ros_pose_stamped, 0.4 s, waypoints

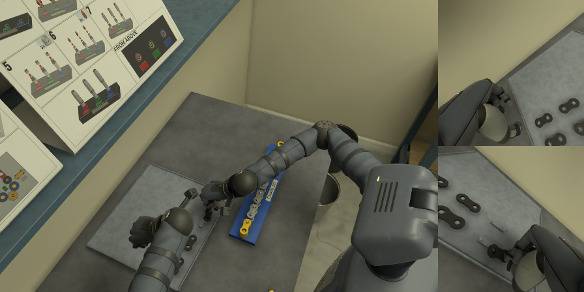R 543 -67 25, 1 0 -100, 97 23 1, 0, tips 21 44 80, 17 48 125, 6 43 74, -10 40 66, -22 39 60. L 549 181 163, 1 0 -100, -97 -23 -1, 19, tips 15 -23 124, 16 -70 125, 6 -43 74, -10 -40 66, -22 -39 60. Base. Camera 121 435 1056, 42 -53 -74, -78 -62 1
right_pose: {position: {x: 0.5433, y: -0.0672, z: 0.0247}, orientation: {x: 0.620, y: 0.785, z: 0.001, w: 0.004}}
right_gripper: {position: 0.0000}
right_thumb: {thumb_x: 0.0208, thumb_y: 0.0442, thumb_z: 0.0801}
right_index: {index_x: 0.0172, index_y: 0.0482, index_z: 0.1247}
right_middle: {middle_x: 0.0058, middle_y: 0.0434, middle_z: 0.0740}
right_ring: {ring_x: -0.0099, ring_y: 0.0398, ring_z: 0.0660}
right_little: {little_x: -0.0220, little_y: 0.0386, little_z: 0.0599}
left_pose: {position: {x: 0.5487, y: 0.1815, z: 0.1627}, orientation: {x: -0.785, y: 0.619, z: -0.003, w: 0.001}}
left_gripper: {position: 0.0186}
left_thumb: {thumb_x: 0.0150, thumb_y: -0.0232, thumb_z: 0.1240}
left_index: {index_x: 0.0156, index_y: -0.0703, index_z: 0.1252}
left_middle: {middle_x: 0.0061, middle_y: -0.0433, middle_z: 0.0740}
left_ring: {ring_x: -0.0102, ring_y: -0.0401, ring_z: 0.0661}
left_little: {little_x: -0.0215, little_y: -0.0387, little_z: 0.0596}
base: {forward: 0.0000, left: 0.0000, turn_left: 0.000}

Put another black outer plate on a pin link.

right_pose: {position: {x: 0.5471, y: -0.0781, z: 0.0214}, orientation: {x: 0.620, y: 0.784, z: -0.001, w: 0.003}}
right_thumb: {thumb_x: 0.0208, thumb_y: 0.0443, thumb_z: 0.0798}
right_index: {index_x: 0.0165, index_y: 0.0523, index_z: 0.1259}
right_middle: {middle_x: 0.0058, middle_y: 0.0434, middle_z: 0.0739}
right_ring: {ring_x: -0.0099, ring_y: 0.0398, ring_z: 0.0659}
right_little: {little_x: -0.0223, little_y: 0.0383, little_z: 0.0594}
left_pose: {position: {x: 0.5495, y: 0.1811, z: 0.1625}, orientation: {x: -0.785, y: 0.619, z: -0.002, w: 0.001}}
left_thumb: {thumb_x: 0.0148, thumb_y: -0.0231, thumb_z: 0.1240}
left_index: {index_x: 0.0155, index_y: -0.0700, index_z: 0.1251}
left_middle: {middle_x: 0.0060, middle_y: -0.0437, middle_z: 0.0735}
left_ring: {ring_x: -0.0102, ring_y: -0.0402, ring_z: 0.0657}
left_little: {little_x: -0.0213, little_y: -0.0386, little_z: 0.0596}
